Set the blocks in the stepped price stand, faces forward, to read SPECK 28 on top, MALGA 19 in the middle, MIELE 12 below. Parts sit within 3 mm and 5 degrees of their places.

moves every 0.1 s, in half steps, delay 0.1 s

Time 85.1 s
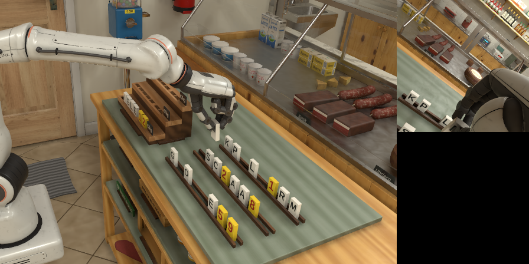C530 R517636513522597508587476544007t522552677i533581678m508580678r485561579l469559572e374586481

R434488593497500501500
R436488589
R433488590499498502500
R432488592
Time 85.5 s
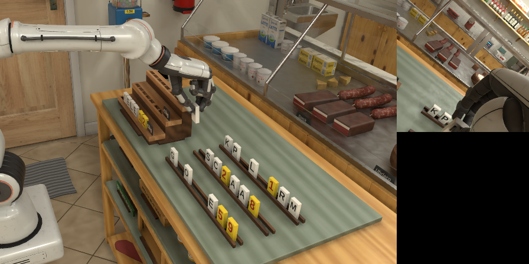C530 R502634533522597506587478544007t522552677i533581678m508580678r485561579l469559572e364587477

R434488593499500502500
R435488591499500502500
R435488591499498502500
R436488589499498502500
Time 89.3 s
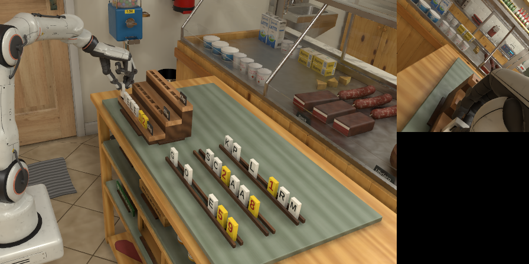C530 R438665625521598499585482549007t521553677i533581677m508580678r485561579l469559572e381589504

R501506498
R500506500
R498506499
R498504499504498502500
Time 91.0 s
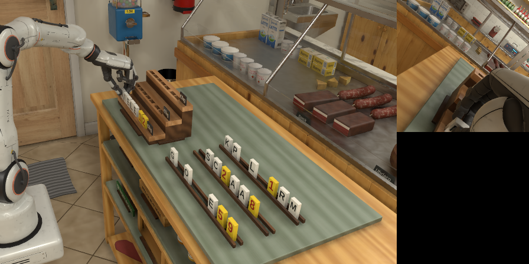C530 R438671624518598509586480547007t521552677i533581677m508580678r485561579l469559572e381588500

Rt500499500i500501500m500501500
Rt500499500i500502500m500501500
Rt500499500i500502500m500502500
Rt500498500i500502500m500502500
Rt500496500i500504500m500504500
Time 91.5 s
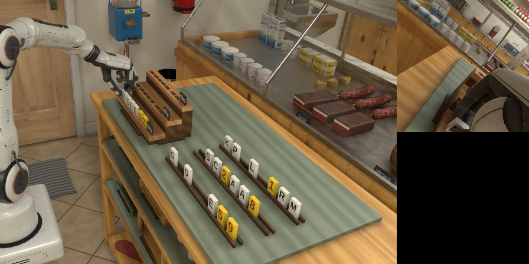C530 R438671624518598509586480547012t521550677i533584677m509582678r485561579l469559572e381588500

Rt500496500i500503500m500504500r500499502l500499502
Ri500501500l501496504
Rr501496505l501497507
Rm500503500r500497504
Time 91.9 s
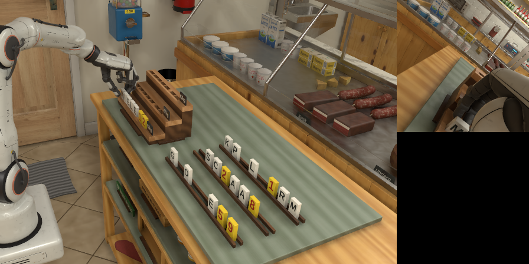C530 R438671624518598509586480547018t521546677i533586677m508585678r486559582l469556576e381588500

R499498497r500498503
R499492497t500498500i500502501m500506501r500499503l501500502
R500474496m501506501l501500502
R505456489i500502500m501506501r500500503l501500502
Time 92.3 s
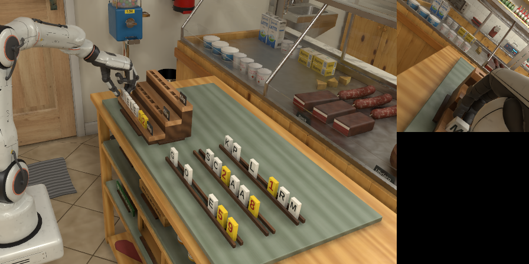C530 R438670623518598509586480548021t521545677i533587678m508588678r486557587l469556580e381588499

R522450459m500501500r500500503l501500502
R538456429m500498500r500500503l500500503
R549472410503500499500r500500503
R553486401r500500503l500500502
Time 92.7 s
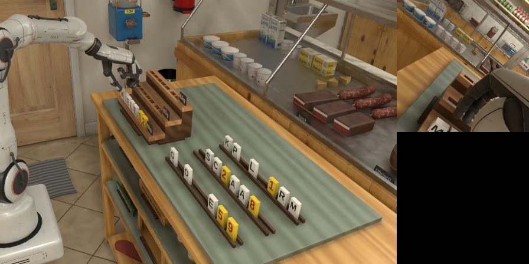C530 R443660613518598509586480548024t521544677i533589678m509590678r486557590l469556583e378586486

R552496399r500500503
R553498401l501500501
R553500401498502499500
R555500398
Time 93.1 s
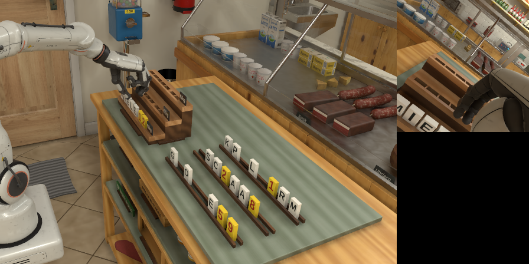C530 R455660591518598510586479548024t521544677i533589678m509589678r486557593l470556585e372587472

R553498401499502497500
R553498401
R553500401
R555500398500502500500
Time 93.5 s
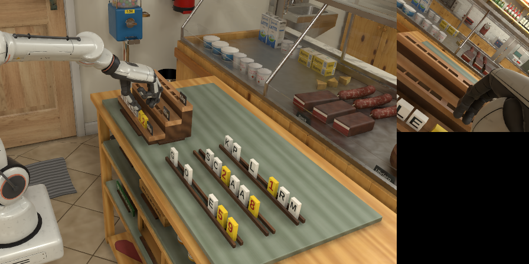C530 R468660567519598510586479547024t521544677i533589678m509589678r486557594l470556585e362589465

R554500400
R554498400499502497500
R556500400
R554500400
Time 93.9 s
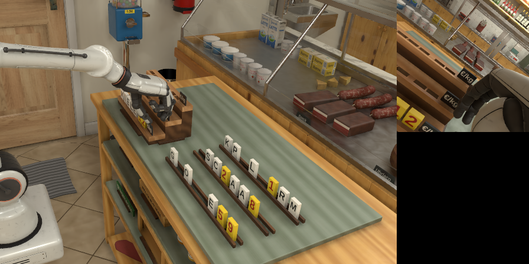C530 R480660546519597511586478546024t521544677i533589678m509589678r486557594l470556585e353591468

R554502400498502499500
R553502401
R554502400498502499500
R554500400499502497500
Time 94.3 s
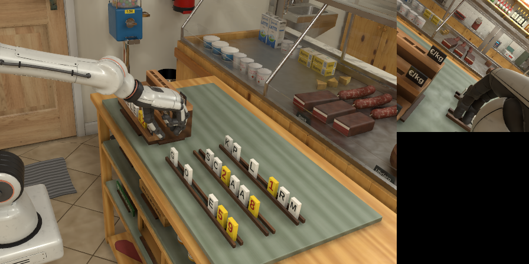C530 R491660524520597511586477545024t521544677i533589678m509589678r486557594l470556585e353590477

R555500402
R553502401
R553502401498502499500
R554502400
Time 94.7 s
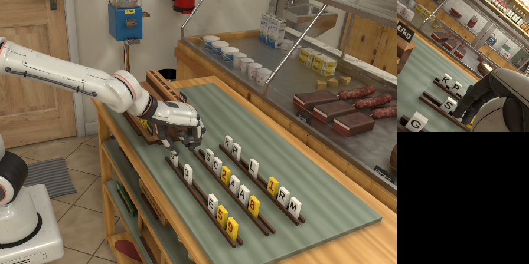C530 R503660502521597512586476545024t521544677i533589678m509589678r486557594l470556585e363587483

R553502403
R553502401
R553502401
R553500401499502497500
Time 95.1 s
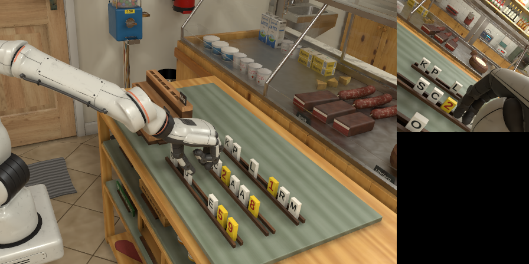C530 R513661483521597511586476545024t521544677i533589678m509589678r486557594l470556585e378586481

R552500405
R553502403
R553508403
R548514412
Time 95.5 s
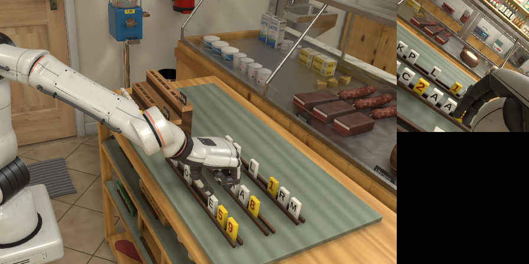C530 R526661459521597512586476544024t521544677i533589678m509589678r486557594l470556585e394588474

R536522433
R523528456
R509520482
R502506496
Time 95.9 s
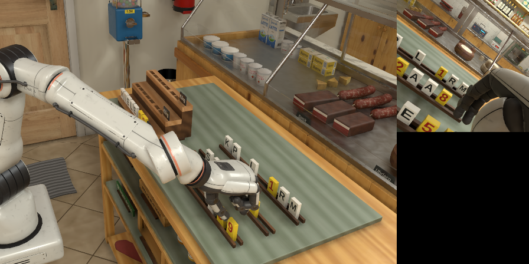C530 R532666448521597512586476544024t521544677i533589678m509589678r486557594l470556585e403591468

hold
hold
R499498502500500500500
hold
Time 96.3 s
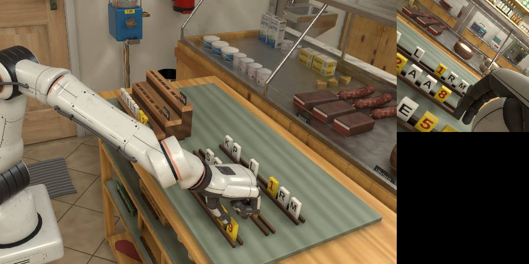C530 R532667448522597511586476544024t521544677i533589678m509589678r486557594l470556585e403591468

R499504502
R498514504
R498524504
R499528502
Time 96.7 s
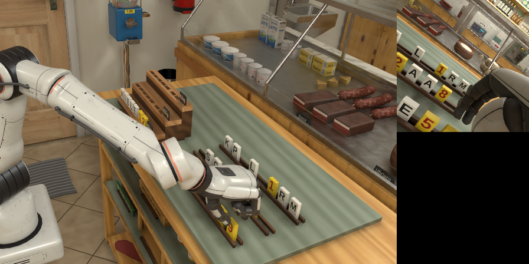C530 R532669448522597511586476544024t521544677i533589678m509589678r486557594l470556585e404591468

R497526501t500505500i500496500m500494500
R497520501
R498510499t500505500i500496500m500494499
Rt500505500i500496500m500494499
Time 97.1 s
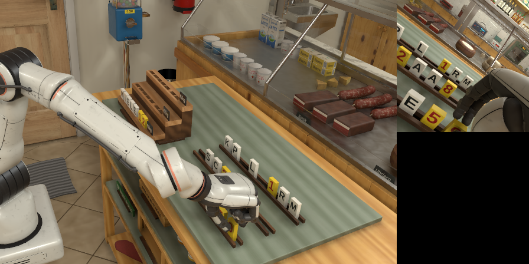C530 R532674448522597511586476544014t521549677i533585678m509583678r486557594l470556585e405592467

Rt500504500i500496500m500495500
R499498502t500499500i500496500m499500500
Rt500499500i500498500m500501500
Rt501509497i500498499m500496498r500501499l500500499
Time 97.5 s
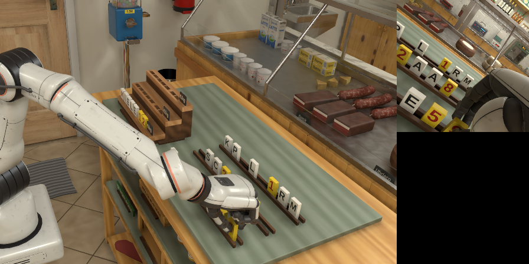C530 R533674448522597511586476544011t521549677i533581678m509582678r486557594l470556585e405592467

Rt502517495i499496498m500492497r500500496l500500496
Rt502521493i499493497m499490496r500500496l501500496
R497488501i498492497r500500496l501501496
R497468501r500500496l501501496
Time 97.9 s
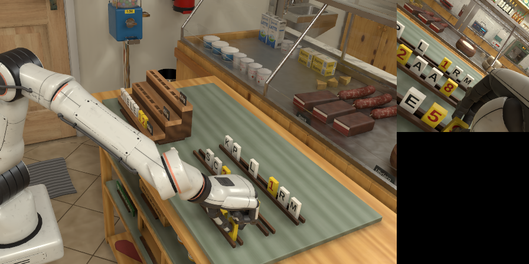C530 R532674448521597511586476544007t521552676i533581677m509580678r486557589l470556580e404592467

R498440504r500500496
R497416507r499501496l500501497
R492402516r499501496l500501497
R486398529
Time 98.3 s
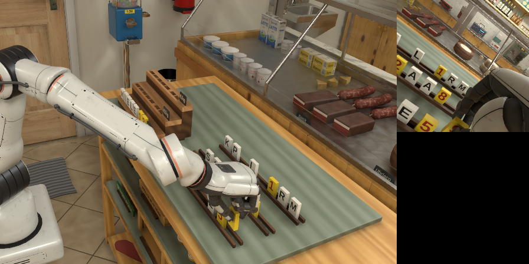C530 R532658450522597511586476544007t521552676i533581677m509580678r486557584l470558576e401590470

R478408547r500501497l500501497
R470424568499500502500
R464444585497500501500
R459464596r500502498l500501499
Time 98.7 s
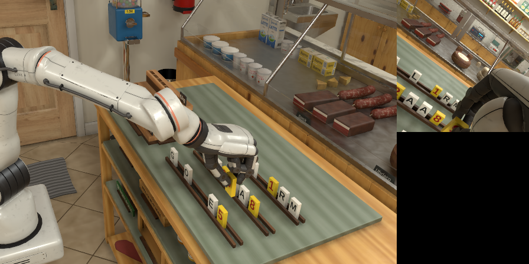C530 R527642461521597510587476544007t521552676i533581677m509580678r486558581l469559573e390587476

R456478597498500499500
R456482598497500501500
R457482599497500501500r499502499
R457482599497498501500
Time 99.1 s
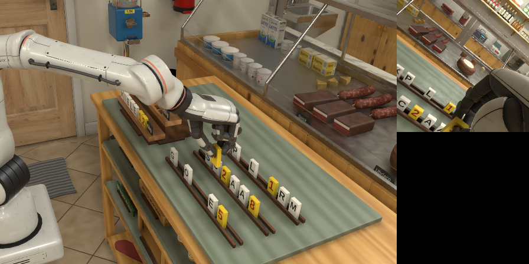C530 R518637483521597508587477544007t521552676i533581677m509580678r486560580l469559573e376586482

R456484598498498499500
R455484600498500499500
R457482601497500501500
R457482599
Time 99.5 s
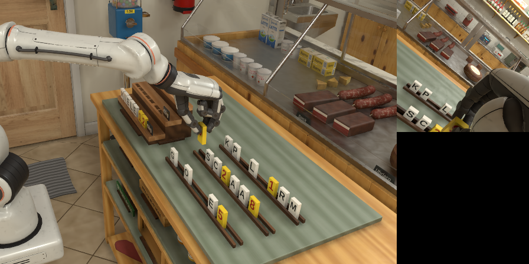C530 R509634504522597505587478545007t521552676i533581677m509580678r486561579l469560572e365587481

R458484598499498502500
R457484599498500499500
R457482601498500499500t501518494
R455482600
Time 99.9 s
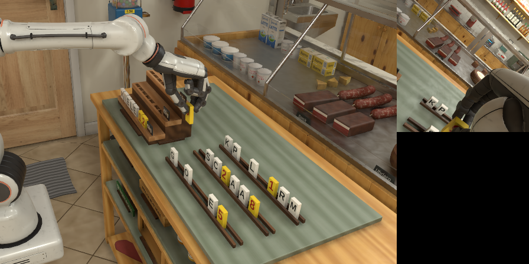C530 R498630529522598502587480545007t521552676i533581677m509580678r486561579l469560572e361588476

R457484599499500502500
R457484599
R457484599499498502500
R457484599497498501500
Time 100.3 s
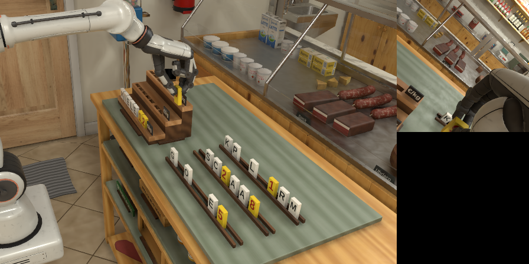C530 R489627551521598500587481545007t521552676i533581677m509580678r486561579l469560572e365587474

R459492596
R458506598500500500500
R462532584
R469564570
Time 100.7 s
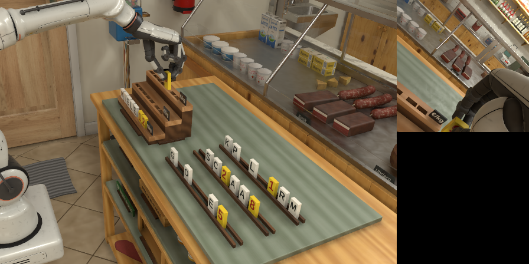C530 R482627569522598499587481545007t521552676i533581677m509580678r486561579l469560572e372586476

R480588546
R488596525
R493588510
R498566499
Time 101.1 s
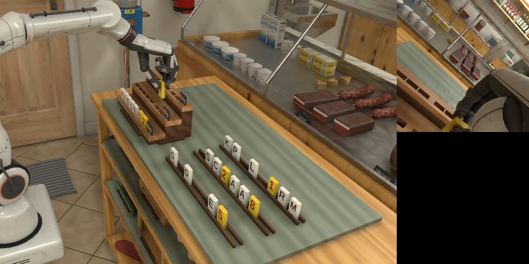C530 R478648579521598499587481545007t521552676i533581677m509580678r486561579l469560572e375586478

R500540496
R500514496
hold
hold
